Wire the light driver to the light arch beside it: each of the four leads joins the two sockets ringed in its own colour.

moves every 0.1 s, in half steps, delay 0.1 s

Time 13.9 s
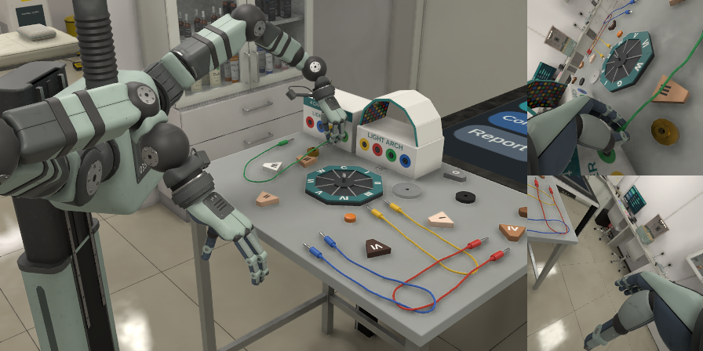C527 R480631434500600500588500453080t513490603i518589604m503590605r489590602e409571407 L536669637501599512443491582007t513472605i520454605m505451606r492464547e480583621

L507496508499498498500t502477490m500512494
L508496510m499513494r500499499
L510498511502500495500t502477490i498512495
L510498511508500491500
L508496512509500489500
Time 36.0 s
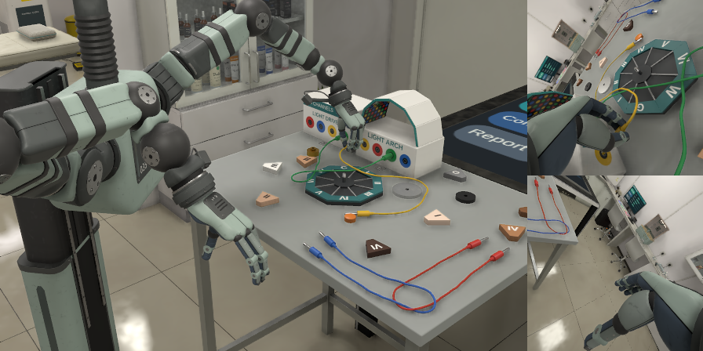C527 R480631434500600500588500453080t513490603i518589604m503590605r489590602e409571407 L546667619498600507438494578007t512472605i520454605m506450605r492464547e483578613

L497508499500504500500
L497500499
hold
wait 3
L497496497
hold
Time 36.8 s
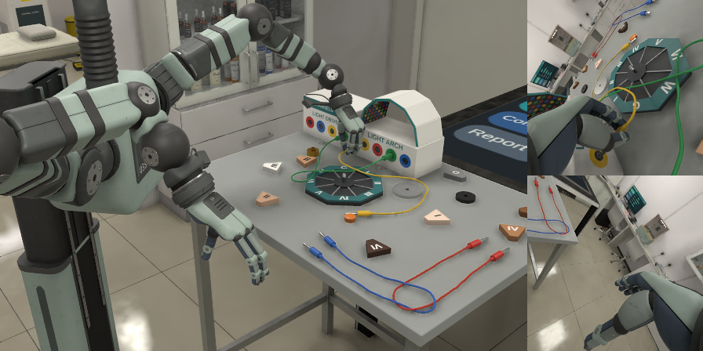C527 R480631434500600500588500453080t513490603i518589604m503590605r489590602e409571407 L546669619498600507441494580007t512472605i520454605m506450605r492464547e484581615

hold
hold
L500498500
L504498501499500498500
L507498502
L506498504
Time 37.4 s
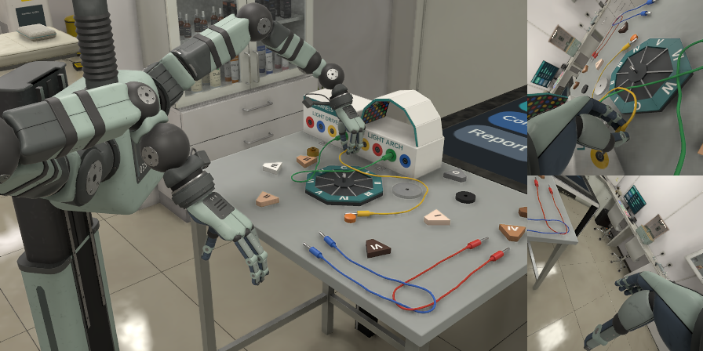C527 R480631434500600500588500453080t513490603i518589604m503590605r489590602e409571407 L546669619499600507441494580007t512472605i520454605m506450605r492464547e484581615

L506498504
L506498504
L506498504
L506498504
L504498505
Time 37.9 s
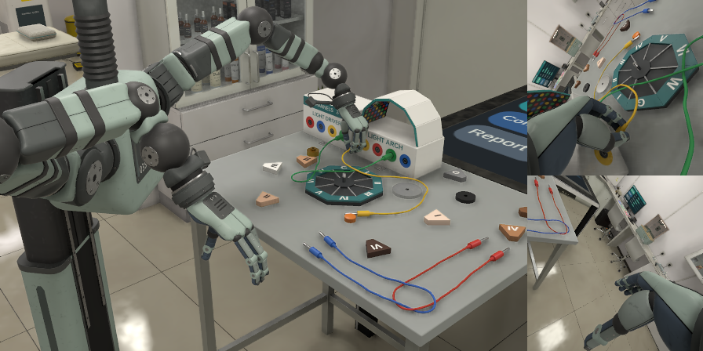C527 R480631434500600500588500453080t513490603i518589604m503590605r489590602e409571407 L548669621499600506441494580007t512472605i520454605m506451605r492464547e484584616

L501498502498498501500
hold
L497498499500500500500
hold
L501498502t502481493i498509496m499509496
L504498505t503476490i498512495m499511495
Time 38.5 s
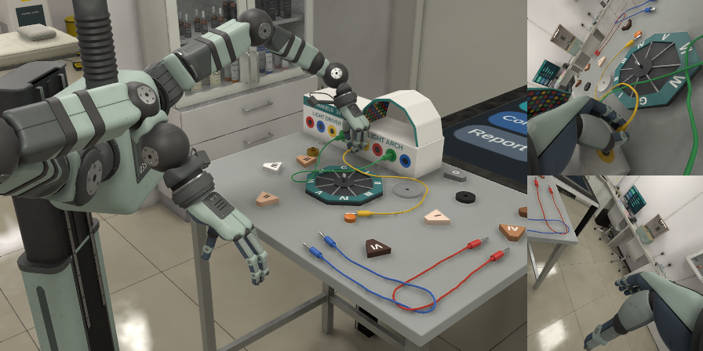C527 R480631434500600500588500453080t513490603i518589604m503590605r489590602e409571407 L549669621499600506440495580007t512472605i520454605m506451605r492464547e484585616

L507498508
L508498510502500495500
L506498511506500492500
L506498511507500489500
L508498510511500488500
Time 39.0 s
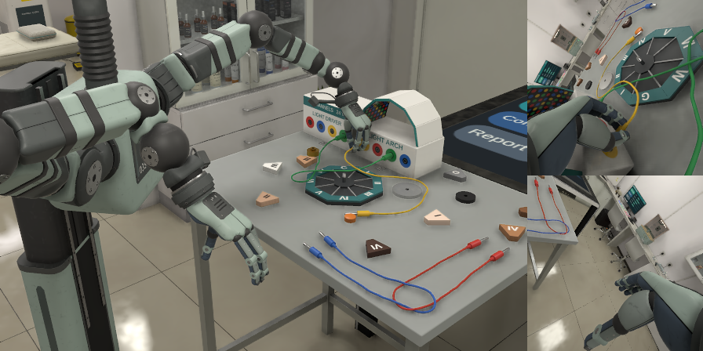C527 R480631434500600500588500453080t513490603i518589604m503590605r489590602e409571407 L551669623501600507440495580006t514472605i522454605m507451605r492464547e485586617

L510498511512500485500
L511498513512500485500
L512498515512500485500
L512498517510500486500
L512498515509500489500
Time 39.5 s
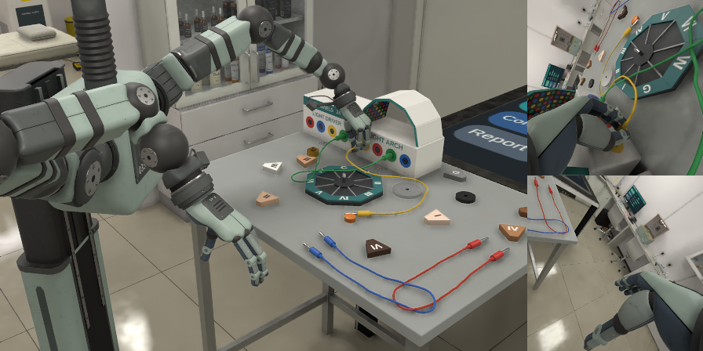C527 R480631434500600500588500453080t513490603i518589604m503590605r489590602e409571407 L553669625512598516440494580006t515471604i523454605m507450606r492464547e485582614

L511498513508500491500
hold
L509498514
hold
hold
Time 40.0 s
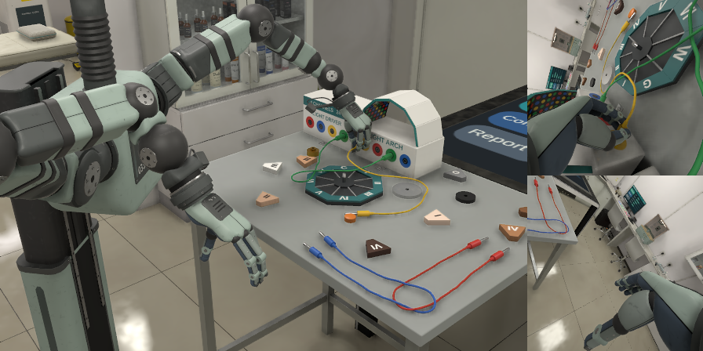C527 R479631434500600500588500453080t513490603i518589604m503590605r489590602e409571407 L554669625517597520441494580006t517470604i523453606m507450606r492464547e486582613

hold
Le489500517
Le480498528
Le478498529
L503498508501498497500t499488496i497506498m499506497
L492500496t500501500i500501500m500501500
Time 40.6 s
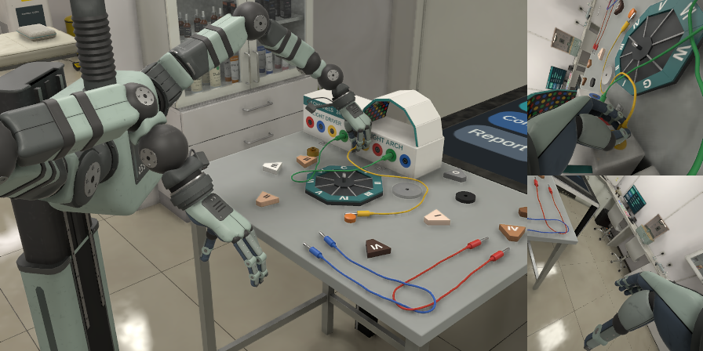C527 R479631434500600500588500453080t513490603i518589604m503590605r489590602e409571407 L554669625517597520441494580006t517470604i523453606m507450606r492464547e482581617

L489500491i500499500m500499500e491482499
L487496492
L483486487t501500500i500498500m500499500
L478468480t501501500m500499500
L480464473500492500500t500505500i500495500m500496500
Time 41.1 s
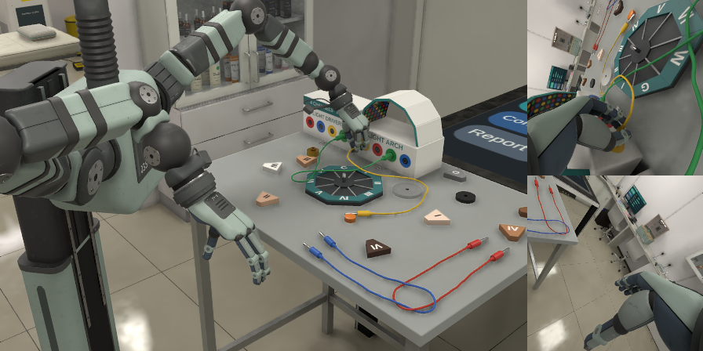C527 R480631435500600500588500453080t513490603i518589604m503590605r489590602e409571407 L552668624518596520440495580010t517472604i523452606m507448606r492464547e480576617

L486472467499478503500t498507500i499491499m499494499r500501504
L492482465497466503500t497505500m499495499
L496488465496464501500t497503500i498495500m499498499r500500505
L496490465496464501500i498498500r500501505
L496490465496462501500t498500500m499500500
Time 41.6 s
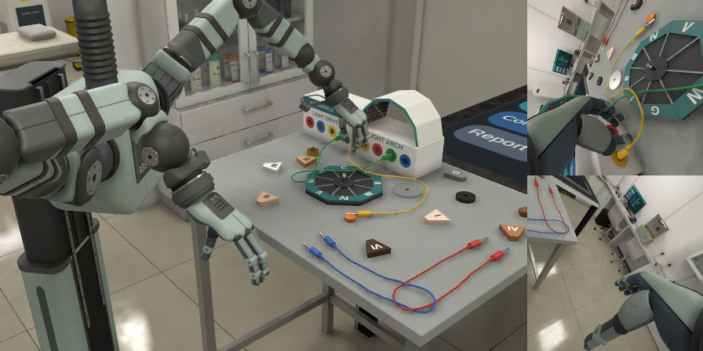C527 R480631434500600500588500453080t513490603i518589604m503590605r489590602e409571407 L549662615512597522425495566023t514478605i522443605m506443605r492465551e477566610

L496492465498462501500t499500500r500501503
L498492465498464501500t499500500i499500500
L500492462496464501500
L498494465496462499500
L498494465496462499500
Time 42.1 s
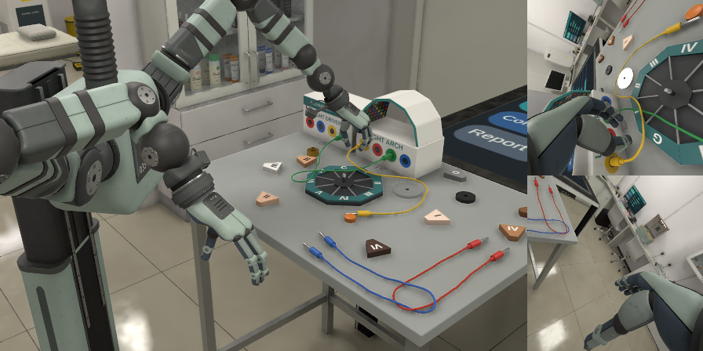C527 R480631434500600500588500453080t513490603i518589604m503590605r489590602e409571407 L548660606503598521407495536023t513478604i520443605m505443605r492466555e477560600

L498492465496464499500
L498492465497464499500
L496494465497462499500
L496494465496462499500
L499494466496464499500
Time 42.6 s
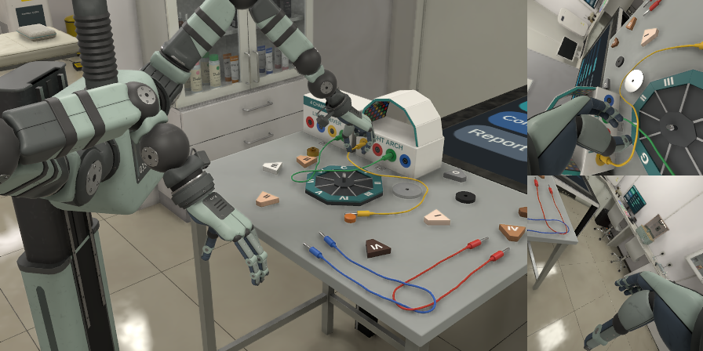C527 R480631434500600500588500453080t513490603i518589604m503590605r489590602e409571407 L548659596497598518400496502023t513478604i520443605m505443605r492466555e479557588

L499496466496464499500
L499496466496462499500
L498496465497462499500
L496496465497462497500
L496496465497462497500
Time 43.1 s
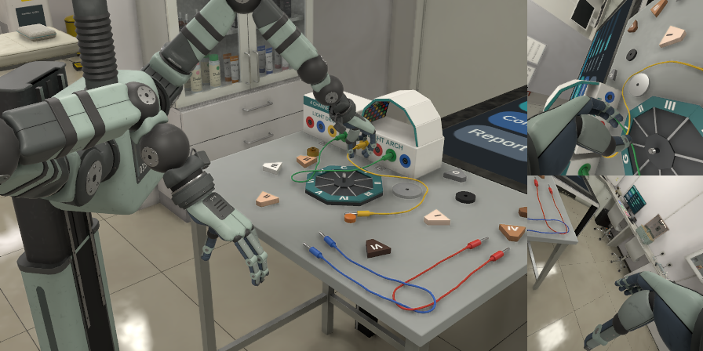C527 R480631434500600500588500453080t513490603i518589604m503590605r489590602e409571407 L548658586492599513405496469023t513478604i520443605m505443605r492466555e480557576

L497496467497464497500
L499498466497464497500
L496500465497464499500
L496500465497464499500
L497498467497462497500
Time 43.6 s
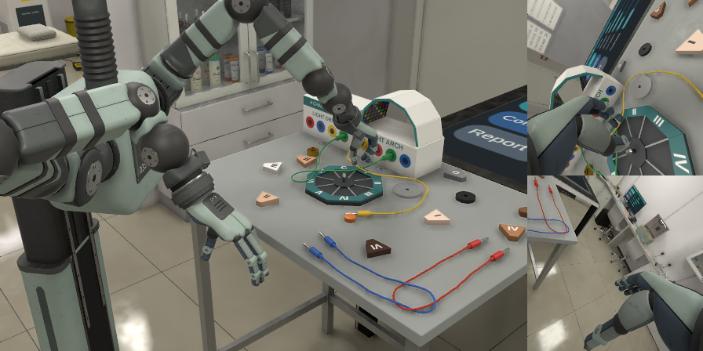C527 R480631434500600500588500453080t513490603i518589604m503590605r489590602e409571407 L547658577491599507421497438023t513478604i520443605m505443605r492466555e482560565

L497498467499462496500
L499498466499464496500
L499500466499464496500
L497502467499464496500
L497500467499464496500
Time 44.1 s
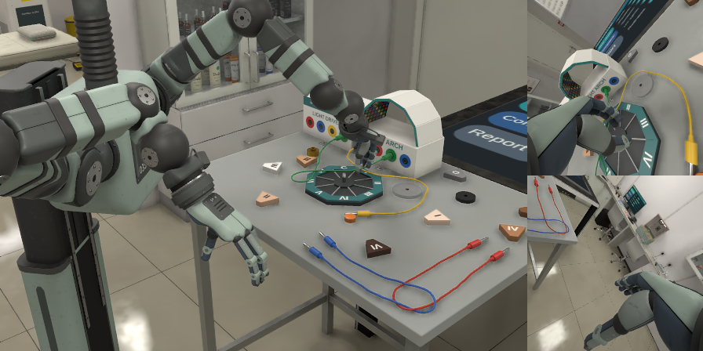C527 R480631434500600500588500453080t513490603i518589604m503590605r489590602e409571407 L547658567492600503447498415023t513478604i520443605m505443605r492466555e484565555

L497500467499464496500
L495500468499462498500
L495500468499462498500
L497500467499464496500
L496500465501464496500
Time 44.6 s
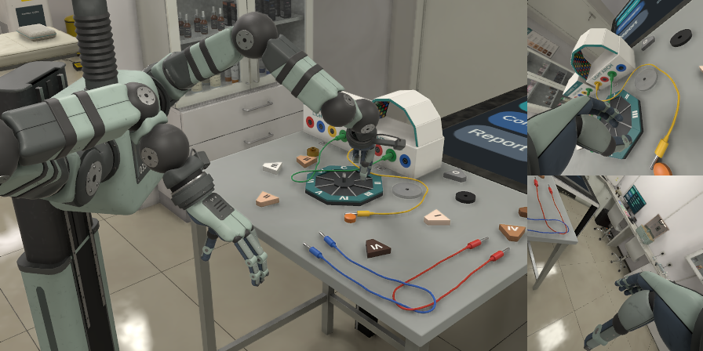C527 R480631434500600500588500453080t513490603i518589604m503590605r489590602e409571407 L547658557494600500479498402023t513478604i520443605m505443605r492466555e487574546

L497500467501464496500
L497500472501466497500
L497500480499476498500
L496500489499490498500
hold
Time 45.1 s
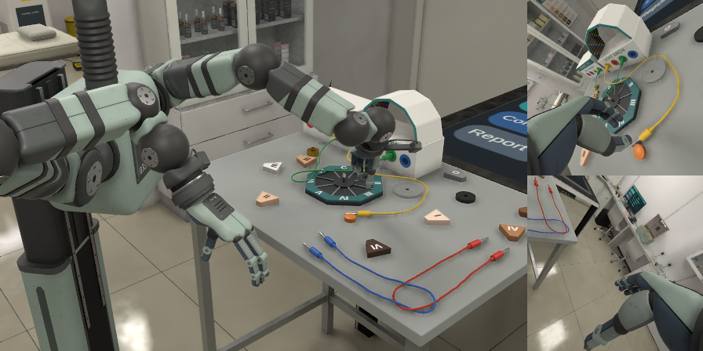C527 R480631434500600500588500453080t513490603i518589604m503590605r489590602e409571407 L547658549498600499509499400023t513478604i520443605m505443605r492466555e487587537

L497498503500500500500
hold
hold
hold
hold
